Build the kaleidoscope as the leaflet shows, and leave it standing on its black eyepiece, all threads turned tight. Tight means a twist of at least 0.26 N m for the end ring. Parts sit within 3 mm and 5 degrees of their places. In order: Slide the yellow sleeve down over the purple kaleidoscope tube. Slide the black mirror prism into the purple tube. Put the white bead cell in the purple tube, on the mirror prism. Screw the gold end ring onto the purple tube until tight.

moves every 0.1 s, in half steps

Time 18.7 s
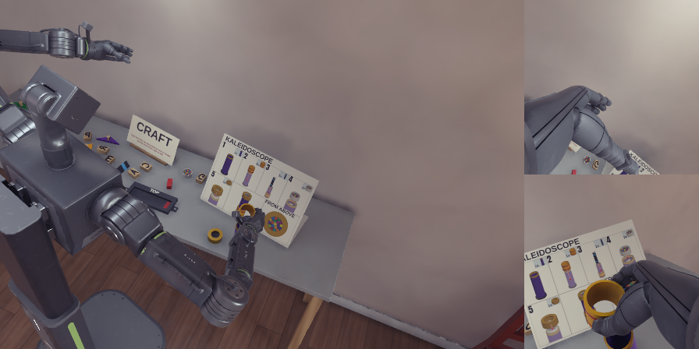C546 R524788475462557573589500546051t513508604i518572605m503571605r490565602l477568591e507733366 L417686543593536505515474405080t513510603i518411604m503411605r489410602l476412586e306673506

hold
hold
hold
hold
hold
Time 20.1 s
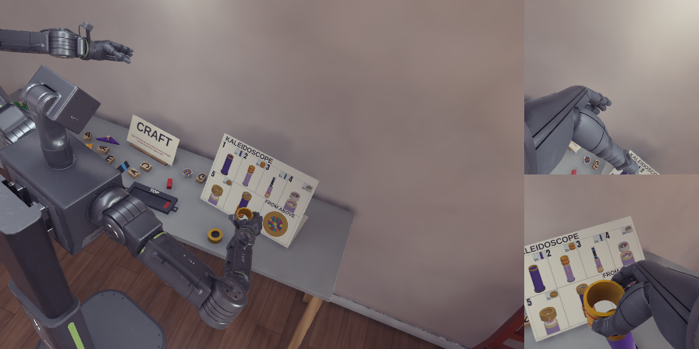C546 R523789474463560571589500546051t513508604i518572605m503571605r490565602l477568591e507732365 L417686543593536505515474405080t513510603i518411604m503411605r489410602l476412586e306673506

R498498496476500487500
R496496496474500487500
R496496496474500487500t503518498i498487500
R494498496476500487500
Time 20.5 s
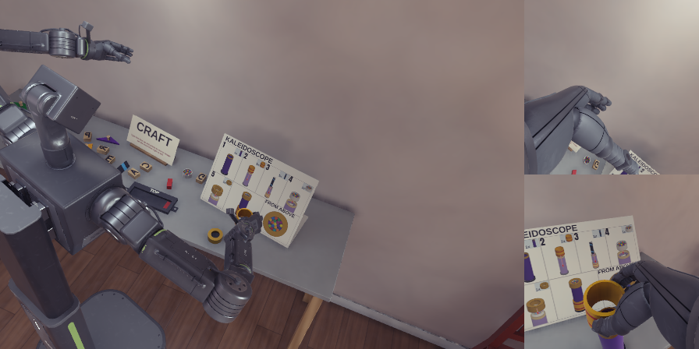C546 R523789473469572561589500546051t513508605i518572605m503571605r490565602l477568591e509728367 L417686543593536505515474405080t513510603i518411604m503411605r489410602l476412586e306673506

R496498498478498487500
R496498498484498491500
hold
Rt500518498i500487499m501496500
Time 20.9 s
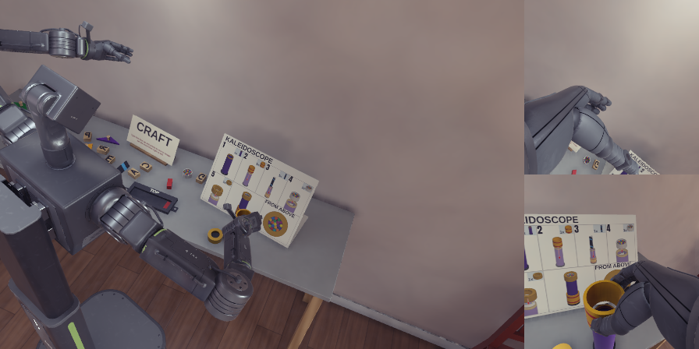C546 R523790472473580553589499546051t514508605i517572606m503570605r490565602l477568591e510728368 L417686543593536505515474405080t513510603i518411604m503411605r489410602l476412586e306673506

hold
hold
hold
hold
R500498500
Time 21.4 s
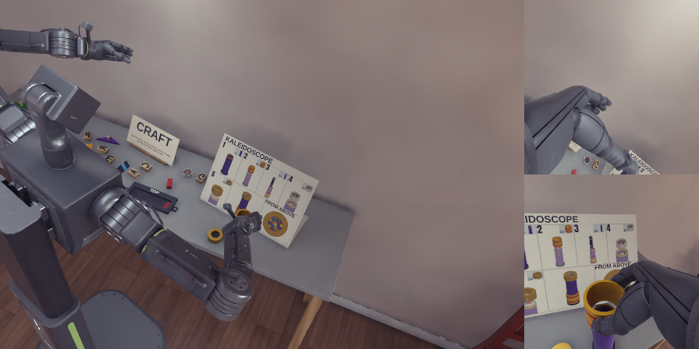C546 R523790472473580553589499547051t513508605i518572606m503571606r490565602l477568591e510728368 L417686543593536505515474405080t513510603i518411604m503411605r489410602l476412586e306673506

hold
hold
hold
R498506498504502498500
R498516496506502498500
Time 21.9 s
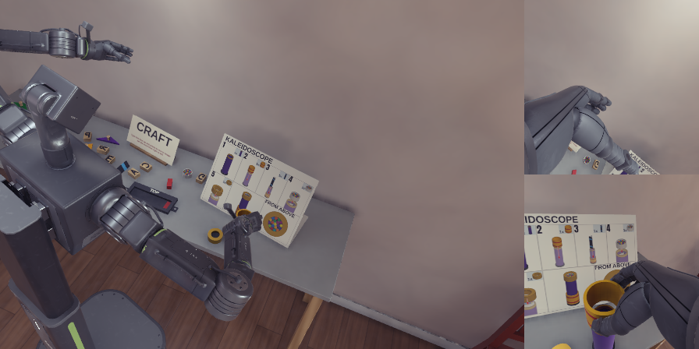C546 R523790473473580554589499546051t513508605i518572606m503571606r490565602l477568591e510728368 L417686543593536505515474405080t513510603i518411604m503411605r489410602l476412586e306673506

R498522496506500498500
R498526496
R498538498
R498554498t500518498
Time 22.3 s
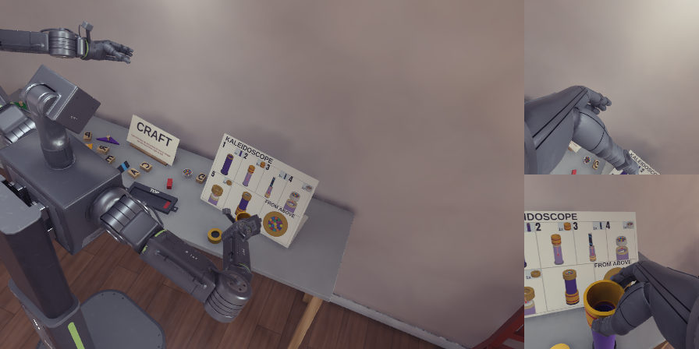C546 R523794472473579556589497546051t513508605i518572606m503571606r490565602l477568591e509731368 L417686543593536505515474405080t513510603i518411604m503411605r489410602l476412586e306673506

R498576498
R498592500
R498604498
R498606498e475576521
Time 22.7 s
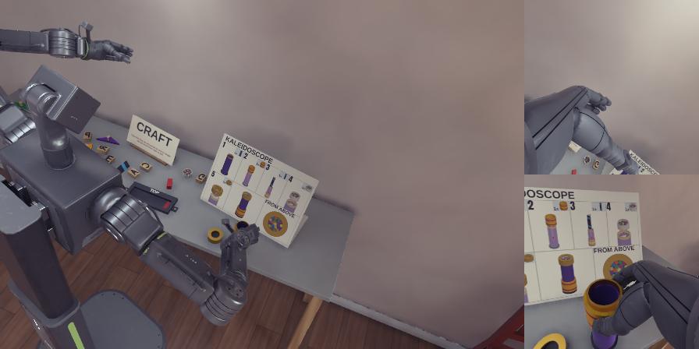C546 R523809472473579556588497547051t512508604i518572606m503571606r490565602l477568591e507742371 L417686543593536505515474405080t513510603i518411604m503411605r489410602l476412586e306673506

R498598498e475570521
R498586498e475562521
R498564498
R498542498t501513499i499490499m501496499
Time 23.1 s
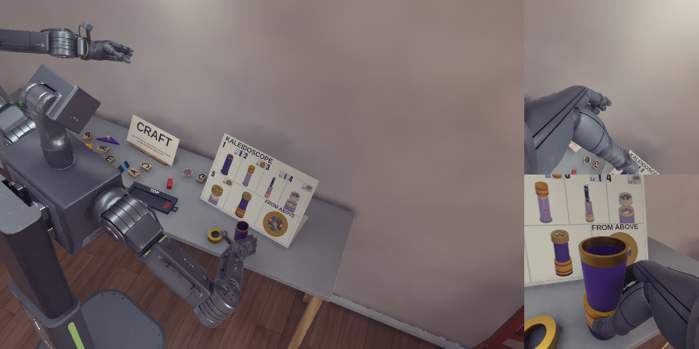C546 R523825472473578556588497547051t512508604i518572606m503571606r490565602l477568591e502753374 L417686543593536505515474405080t513510603i518411604m503411605r489410602l476412586e306673506

R498522498t500505500i500497500m500499500
R498512498t500499500i500501500m500501500r500501500l500501500
Rt500499500i500501500m500501500r500502500l500502500
Rt500498500i500502500m500502500r500503500l500503500
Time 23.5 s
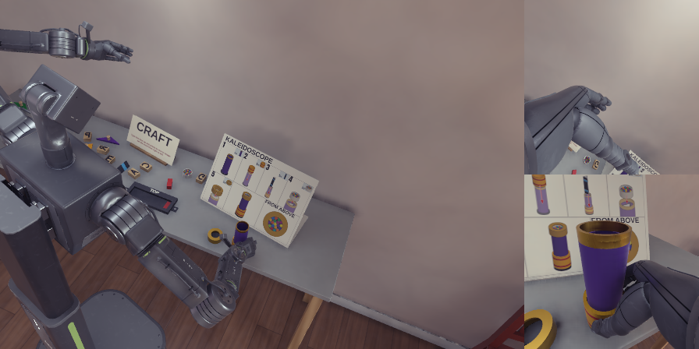C546 R523828472473579556589497546054t513506604i518574606m503572606r490566602l477568591e501755375 L417686543593536505515474405080t513510603i518411604m503411605r489410602l476412586e306673506

Rt500498500i500502500m500503500r500503500l500503500
Rt500494500i500506500m500506500r500507500l500506500
Rt500491500i500508500m500508500r500514500l500512497
Rt500493500i500505500r500513500
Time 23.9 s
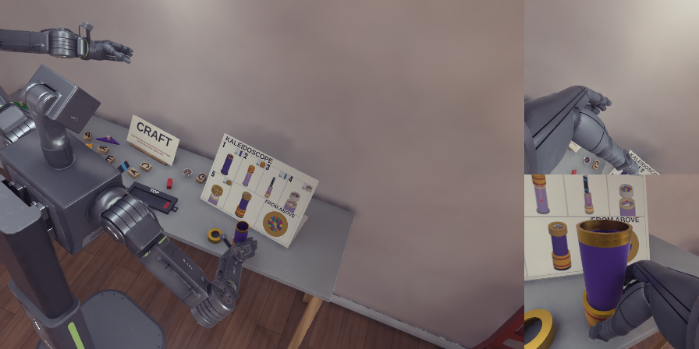C546 R523828472473579556589497546069t512499605i518581606m503579606r490577603l477579590e501755375 L417686543593536505515474405080t513510603i518411604m503411605r489410602l476412586e306673506

hold
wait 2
Lm500501500
Li498500500m500513500r500507501l500501501
Li497500500m500540488r500532497l501517506
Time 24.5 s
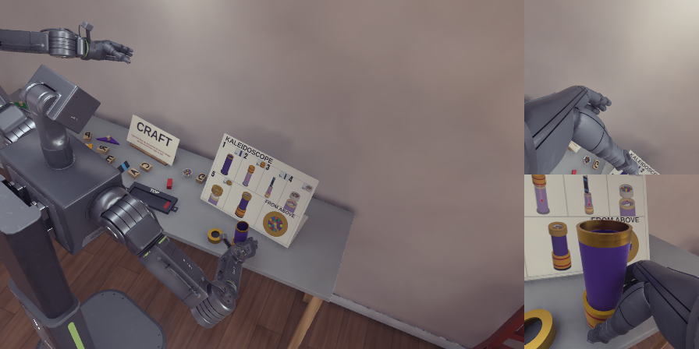C546 R523828472473579556589497546072t512497605i518581606m503581606r490582602l477582589e501755375 L417686543593536505515474405080t513510603i517411604m503414605r489411602l476412586e306673506

Li496500500m501546471r501553476l505544499
Li497500500m502535461r502546460l506553476
Lm502515469r501523459l504535460
Lr501504476
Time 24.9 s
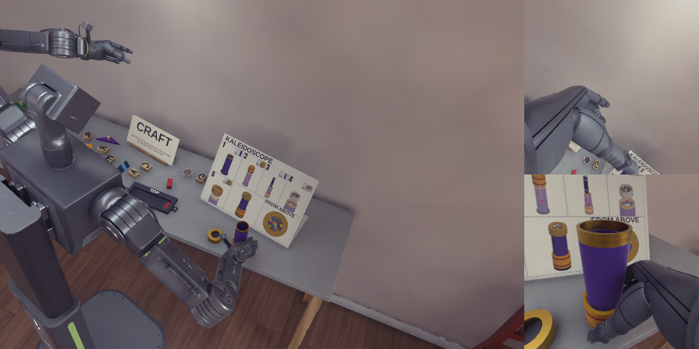C546 R523828472473579556589497546072t512497605i518581606m503581606r490582602l477582589e501755375 L417686543593536505515474405061t513510603i513411604m505462568r491467566l482468567e306673506

Lr500500493
Lr500500498l501500498
R502494490 L506508500500500502500t500495501i500505501r500500498l500500498
R509486476 L520526505500500504500t500489501i500510501
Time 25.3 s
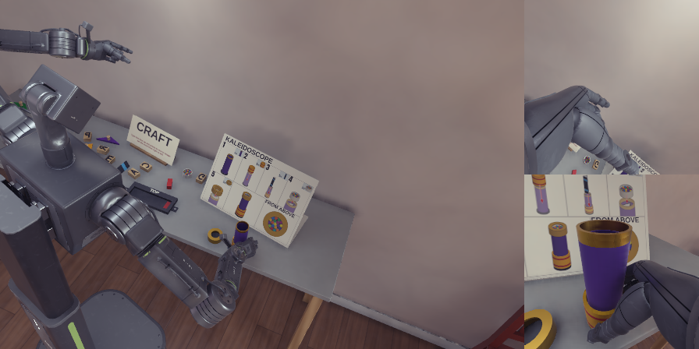C546 R523828472473579556589497546072t512497605i518581606m503581606r490582602l477582589e501755374 L417687544593537505515474405059t513510604i513413604m505463563r491466557l482468552e307672506

R518472459 L524544505506508512500t500488501i500512501
R526458445 L516560503517522525500t500487500i500513500
R528450439 L500566498529538533500t500488500i500513500
R524448443 L484564493537548537500t500488500i500513500
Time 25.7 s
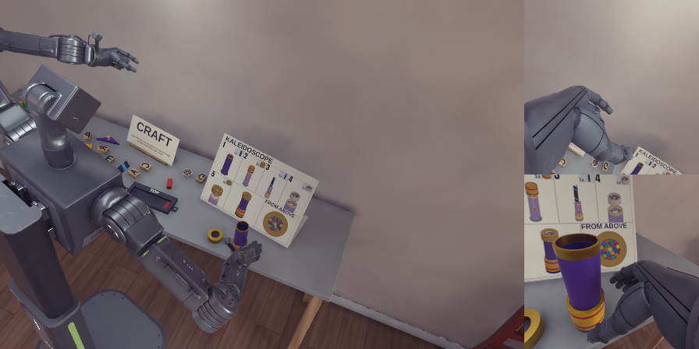C546 R527822464474579556589497546072t512497605i518581606m503581606r490582602l477582589e502747368 L420696544588547499508483402035t513494605i513429605m505463563r491466556l482467551e309672509

R516456457 L474560491539554537500t500487500i500512500
L470556491541556536500t500490500i500512500
R502488490 L468556489539558533500t500492500i500510500
L466556489539560531500t500491500i500505500
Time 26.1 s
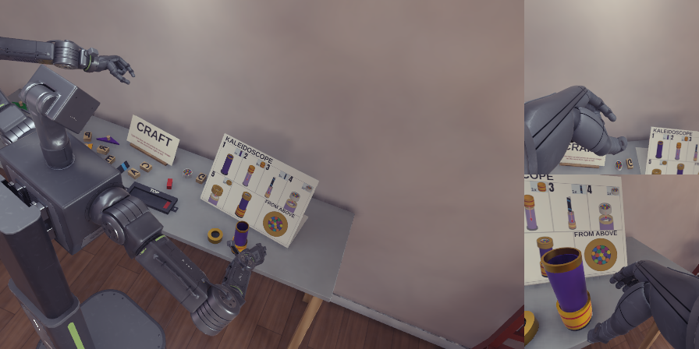C546 R529817458474579556589497546072t512497605i518581606m503581606r490582602l477582589e503741364 L415707542573567486477505403014t513481605i513444605m505463563r491466556l482467551e304682511

L464558487539562529500t500497500i500504500
L463560485539564527500t500496500e472576505
L461562483539566527500t500496499i500506499l501500499e478554497
L459564482539566525500t501485495i502516494m500500498r500500498l501500498
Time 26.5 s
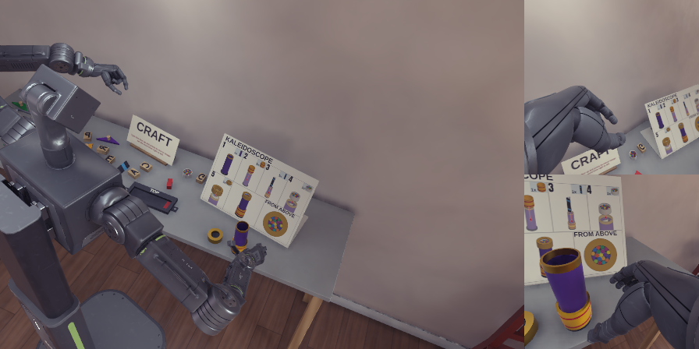C546 R529817458473579556589497546072t512497605i518581606m503581606r490582602l477582589e503741364 L409718540554581479441518421007t513475605i513448605m505463563r491466556l482467550e299695512

L457566482539566521500t500499500i500499500m499500500r501500500l501500500
L457570482539568519500r500500501
L455572484539568517500m500500501r500500501l500500501
L455574484541568516500
